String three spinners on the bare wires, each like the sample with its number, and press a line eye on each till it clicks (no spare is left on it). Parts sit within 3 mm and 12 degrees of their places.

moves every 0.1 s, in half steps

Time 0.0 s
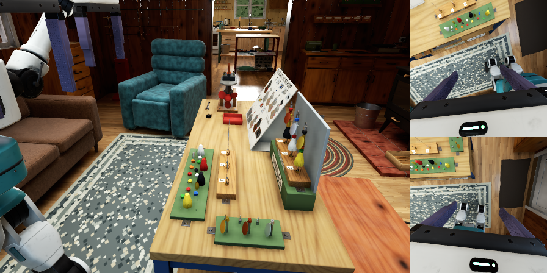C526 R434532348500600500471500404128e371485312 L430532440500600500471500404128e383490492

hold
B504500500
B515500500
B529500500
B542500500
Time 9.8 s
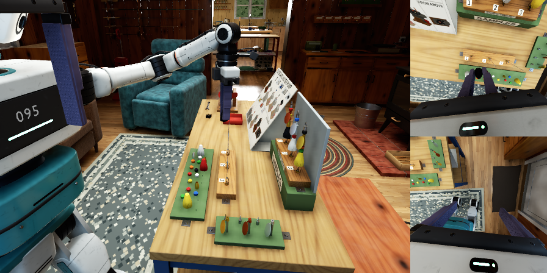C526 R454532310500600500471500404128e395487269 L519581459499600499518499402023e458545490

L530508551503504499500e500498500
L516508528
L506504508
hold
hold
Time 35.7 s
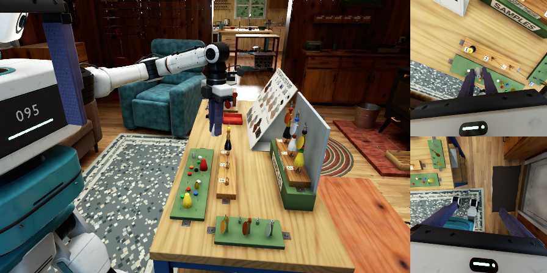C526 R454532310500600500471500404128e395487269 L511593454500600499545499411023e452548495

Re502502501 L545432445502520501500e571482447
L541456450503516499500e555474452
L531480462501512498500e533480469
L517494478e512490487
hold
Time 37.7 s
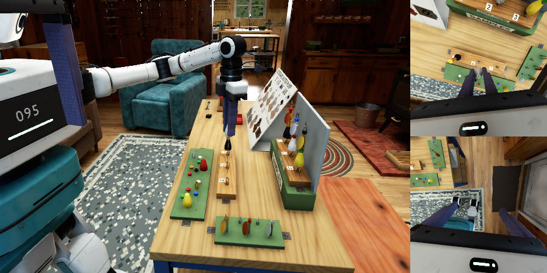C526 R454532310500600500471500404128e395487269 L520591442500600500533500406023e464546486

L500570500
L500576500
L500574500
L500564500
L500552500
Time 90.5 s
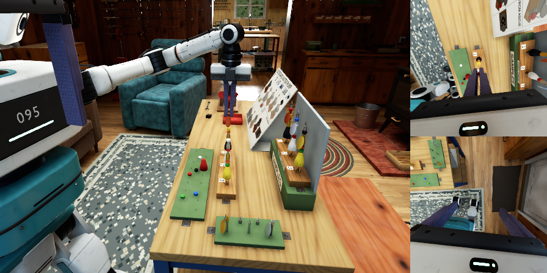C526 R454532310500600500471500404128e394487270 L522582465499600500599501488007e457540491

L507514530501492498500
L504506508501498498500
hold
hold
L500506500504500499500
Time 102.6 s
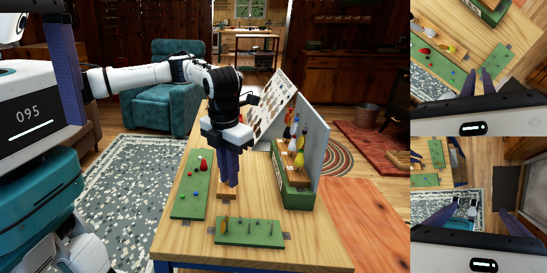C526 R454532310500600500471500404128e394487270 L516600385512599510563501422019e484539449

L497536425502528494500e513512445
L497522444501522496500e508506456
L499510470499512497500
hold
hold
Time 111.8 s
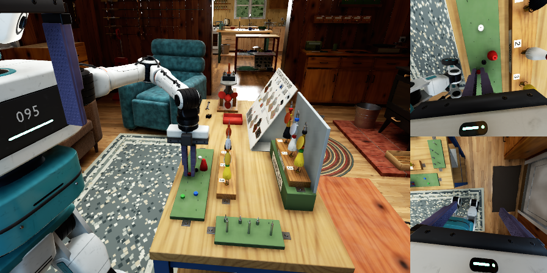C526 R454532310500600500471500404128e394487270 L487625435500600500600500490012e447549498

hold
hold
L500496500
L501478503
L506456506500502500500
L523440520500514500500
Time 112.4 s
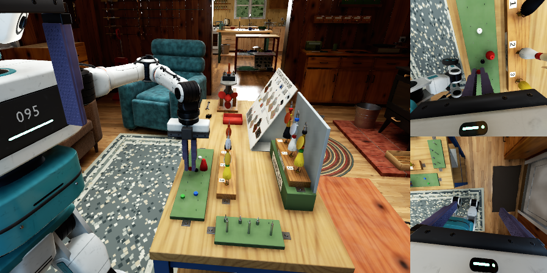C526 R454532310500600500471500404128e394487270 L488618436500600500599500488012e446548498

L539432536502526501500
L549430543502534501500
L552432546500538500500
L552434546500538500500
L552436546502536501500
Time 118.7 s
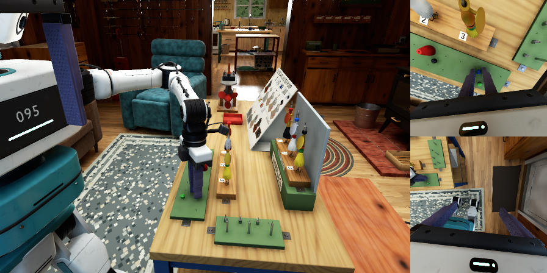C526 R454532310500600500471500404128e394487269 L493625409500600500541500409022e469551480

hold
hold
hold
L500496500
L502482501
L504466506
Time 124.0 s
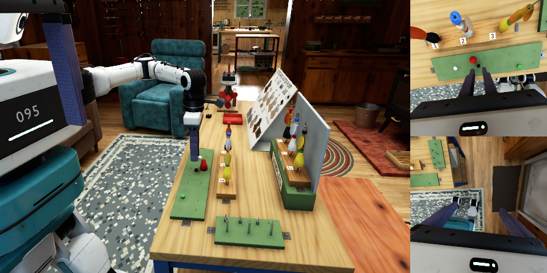C526 R454532310500600500471500404128e394487270 L492612442500600500490500400022e444547499

L500534500
L500546500
L501550498
L500540500
L500524500
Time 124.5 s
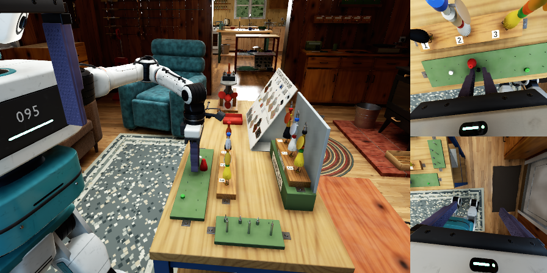C526 R454532310500600500471500404128e394487270 L492624442500600500490500400022e445549499

L500512500
hold
hold
L500498500500500500478
hold
L500500500
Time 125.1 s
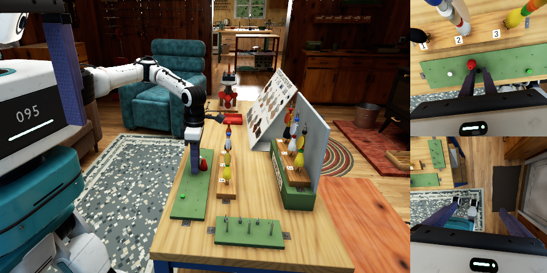C526 R454532310500600500471500404128e394487270 L492625442500600500490500400022e445549499

hold
hold
hold
L500496500
L500480500
L503456497498498499500
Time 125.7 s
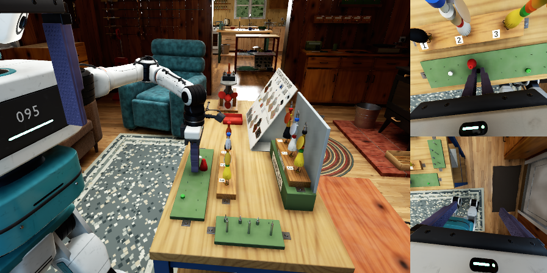C526 R454532310500600500471500404128e394487270 L492623442500600500490500400012e445549499

Re500500500 L512430489500490500500e513484494
L524414478500480500500
L536410465500474500500
L544416460499472502500
L551420453500470500500
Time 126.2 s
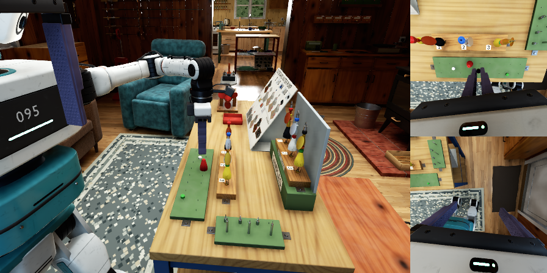C526 R454532310500600500471500404128e394487270 L499601435500600500509500400012e454544494

L554424448500470500500
L557430447500472500500
L557440447500474500500e555468440
L550462455501478498500e542472448
L538484466501484498500
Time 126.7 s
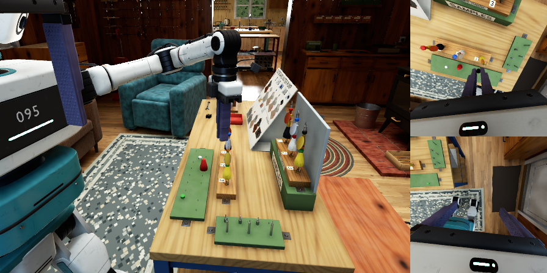C526 R454532309500600500471500404128e394487270 L514584421499600500534500406012e470536478

L521498481
hold
L500500500
hold
hold
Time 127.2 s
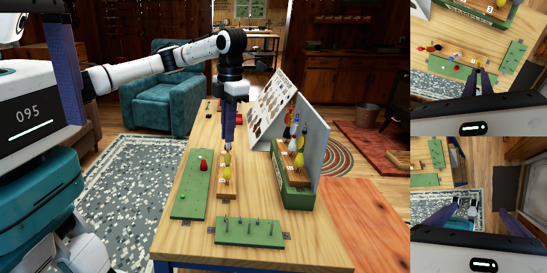C526 R454532310500600500471500404128e394487270 L517583418500600500537500407012e472536475

L500506500
L502510501
L502512501
L500514500
L500520500
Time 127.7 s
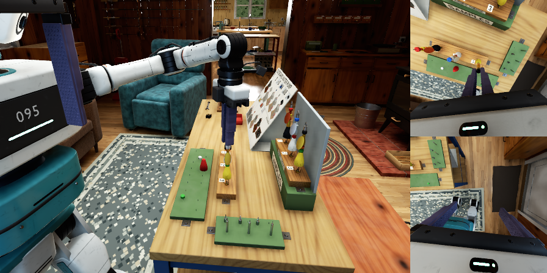C526 R454532310500600500471500404128e394487269 L517587418500600500537500407012e472537475

L500524500
L500520500
L500514500500500500514
hold
L500502500
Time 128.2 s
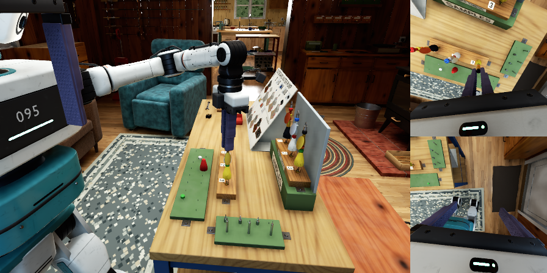C526 R454532310500600500471500404128e394487269 L517590418500600500537500407012e472539476

hold
hold
hold
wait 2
L487486489500496500500
L477478474500492500500
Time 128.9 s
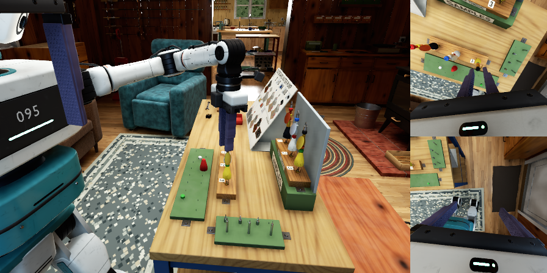C526 R454532310500600500471500404128e394487269 L515589417500600500539500408026e472538476

L490496446500486500500
L512524424500478500492
L534548421500474500500
L546560429500474500500e536508432
L550566434500474500500e533516431
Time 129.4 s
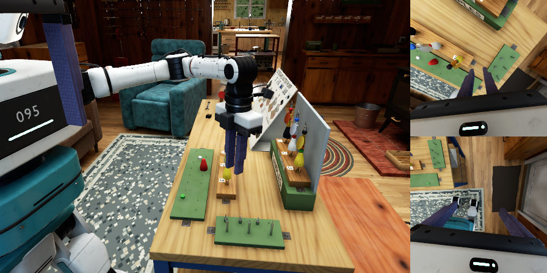C526 R454532310500600500471500404128e394487270 L522599397499600501558501419022e480539461

L552566435499474497500e528526431
L553566433499474497500e524524426
L551560432499474497500
L541544444499480497500
L528526459499486497500
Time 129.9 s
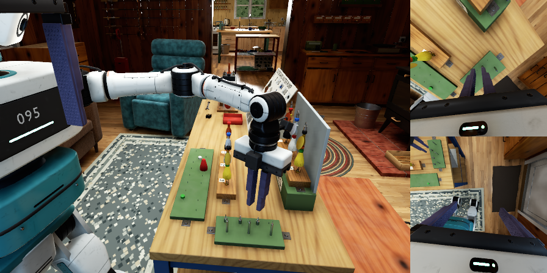C526 R454532309500600500471500404128e395487270 L534614380499600500574501433018e487545440

L516512478
hold
L502500501501500498500
hold
L500502500
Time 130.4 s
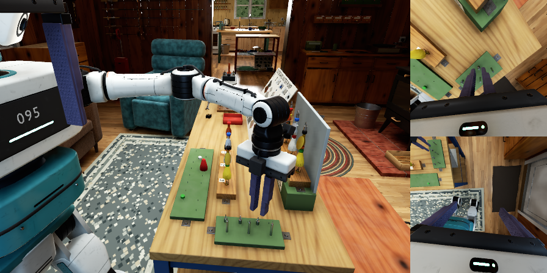C526 R454532310500600500471500404128e395487270 L535615378500600500576500435018e487546436

L500512500
L500524500
L500534500
L500538500
L500530500
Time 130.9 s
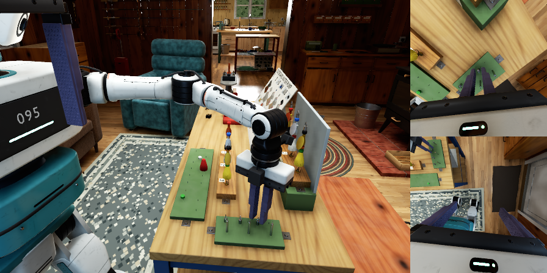C526 R454532310500600500471500404128e395487270 L535622379500600500576500435018e487550436

L500520500
hold
hold
L500498500498500499482
hold
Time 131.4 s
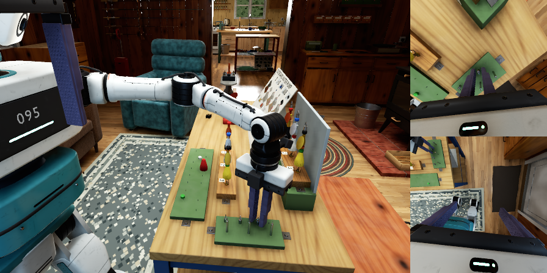C526 R454532310500600500471500404128e395487270 L535624379500600500576500435018e487551436

hold
hold
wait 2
L499498502
L500482506
L498464518
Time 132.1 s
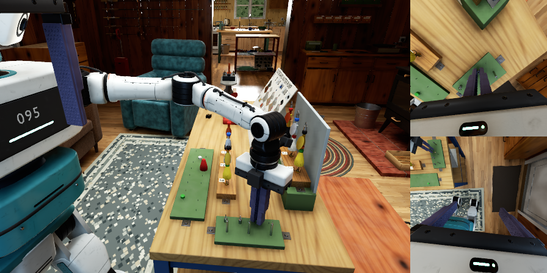C526 R454532310500600500471500404128e395487270 L535622379500600500576500435008e487551437

L493456548500496500500
L488458578502492501500e488476572
L486454590499490502500e480474582
L484450589499490502500e474474580
L487446588502490501500
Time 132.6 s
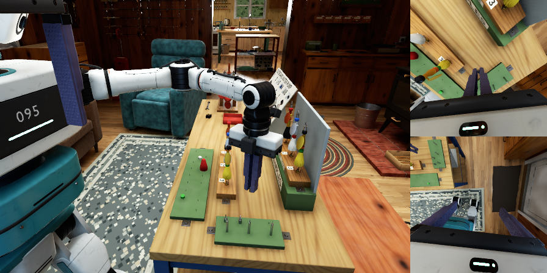C526 R454532310500600500471500404128e395487270 L532610399501600499580499440008e483544456

L488440584501490503500
L487434580501490503500
L488430578502490501500
L488430576502488501500
L488434578499488502500
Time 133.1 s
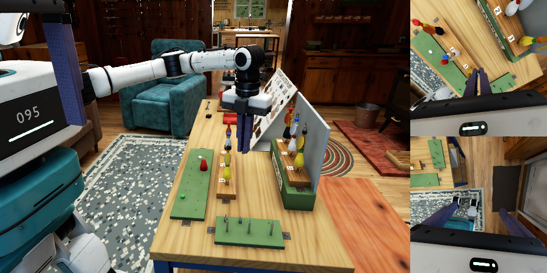C526 R454532310500600500471500404128e395487270 L529591421501600500586499449008e474538472

L487446586499490502500
L485456592502490501500e463484545
L485472598502490501500
L485488600502490501500
L484500602500490500500
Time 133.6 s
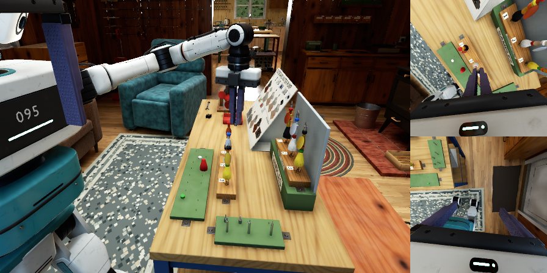C526 R454532310500600500471500404128e394487270 L525581447500600500590500457008e464537485

L485504598502490501500
L487506580502492501500
L491506556502494501500
L497504530
hold
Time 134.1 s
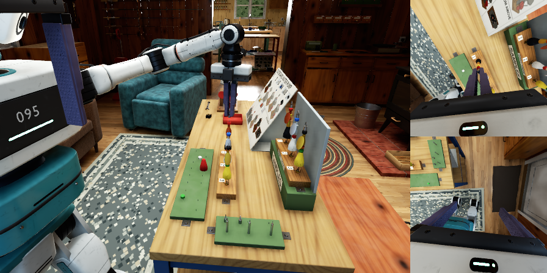C526 R454532310500600500471500404128e394487270 L522582466500600500593500463008e456539492

hold
hold
L501504498
L501508498
L500510500
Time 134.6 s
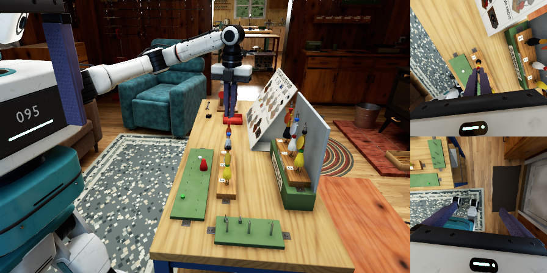C526 R454532310500600500471500404128e394487270 L522583466500600500593500463008e456540492

L500510500
L500510500
L500510500
hold
hold
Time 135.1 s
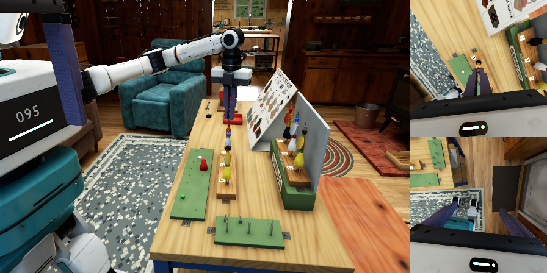C526 R454532310500600500471500404128e394487270 L522586466500600500593500463008e456540492

hold
L500504500
L500510500
L500514500
L500518500
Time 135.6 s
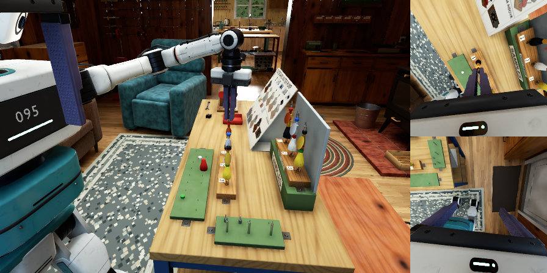C526 R454532309500600500471500404128e395487270 L522586466501600500593499463008e455541492

L500522500
L500522500
L500522500
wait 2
L500512500
L500504500
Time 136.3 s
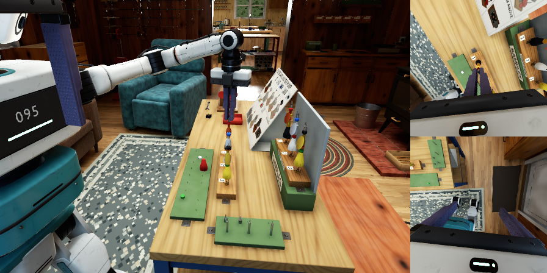C526 R454532309500600500471500404128e394487269 L522586466500600500593500463008e455541492

L500498500
L500496500
hold
L500494500
hold
hold
L500498500
L500500500500500500514
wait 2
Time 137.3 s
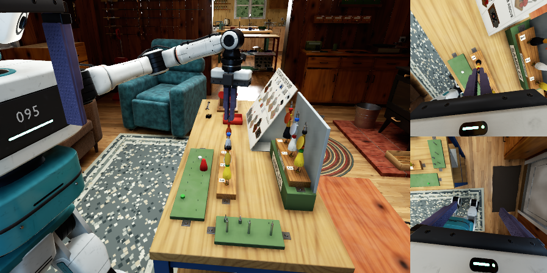C526 R454532310500600500471500404128e394487270 L522586466500600500593500463012e455541492

hold
hold
hold
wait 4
L491488482
L482474463
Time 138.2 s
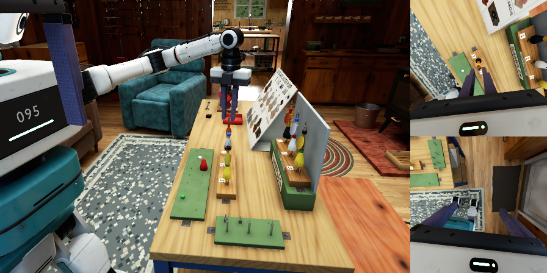C526 R454532310500600500471500404128e394487270 L521585463500600500593500463022e456541492

L469472438500498500500e501490498
L459482420500498500496e501490498
L450500413500498500500e503494497
L446518411
L448532412499498502500
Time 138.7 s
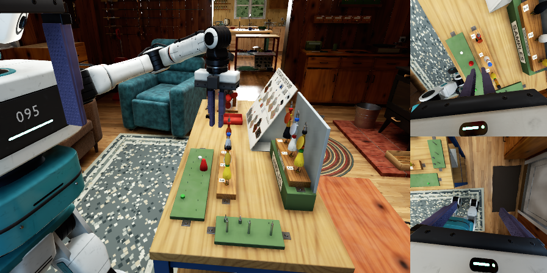C526 R454532310500600500471500404128e395487270 L508584441501600501594500465018e457539491

L455538412497498501500
L470542409497498501500
L484544405497498501500
L503544404e552498447
L522542406497498501500e556496438
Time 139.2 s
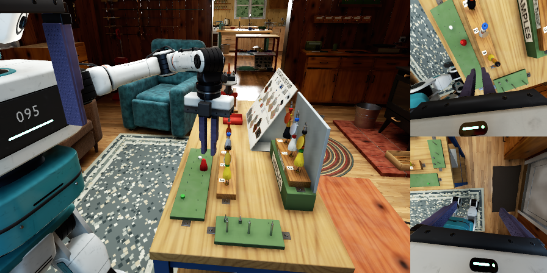C526 R454532310500600500471500404128e395487270 L504596415500600501594500466018e467539482

L537538411
L548538415498498499500
L554538416
L556538417499498497500
L553540418
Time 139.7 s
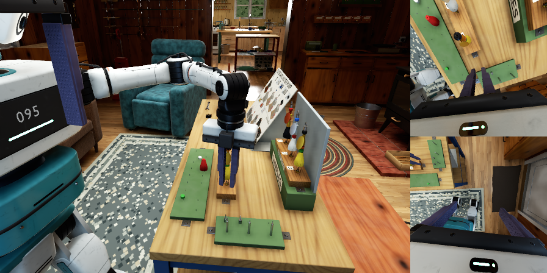C526 R454532310500600500471500404128e394487270 L517606392499600500595501469018e481541460

L550544423499498497500
L536542440
L522534459e513510454
L511518478
L502506494
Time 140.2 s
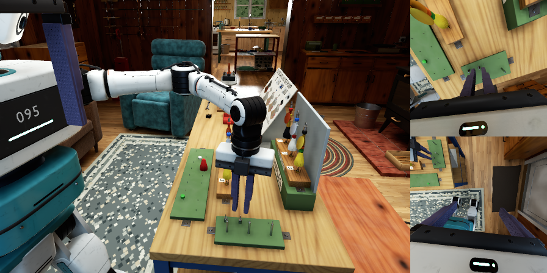C526 R454532309500600500471500404128e394487270 L523615380500600500595500469018e486545444

hold
L502500501500500500500
hold
L500500500
L500502500
